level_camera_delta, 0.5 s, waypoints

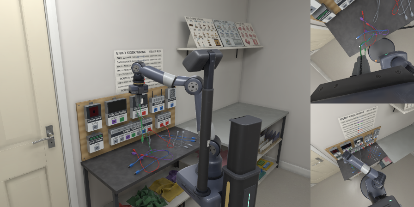R -105 371 1321, -3 100 4, 87 1 49, 2. Base. Camera 820, 0 27 96, 100 0 0

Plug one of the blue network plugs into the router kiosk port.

R526503598506433505498 B500500500
